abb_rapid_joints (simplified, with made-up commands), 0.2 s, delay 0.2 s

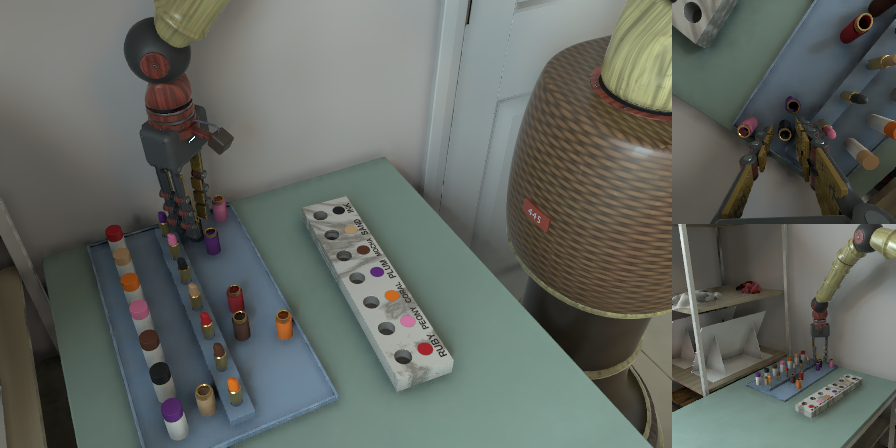R joints 18 52 12 76 0 41 32, 695 -218 835, -1 0 -100, 77 64 -1, 34. Torso joints 274. Base. Camera 799 549 1480, -31 -68 -67, -91 42 0
MoveAbsJ [18.2,51.9,12.0,75.5,-0.1,40.7,31.8], v10, fine, tool0;
g_MoveTo 34.0;
Set_torso [273.6];
Set_base [0.0,0.0,0.0];

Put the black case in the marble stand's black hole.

MoveAbsJ [18.2,52.1,12.5,75.8,-0.1,39.2,32.1], v10, fine, tool0;
g_MoveTo 15.0;
Set_base [0.1,0.1,0.0];
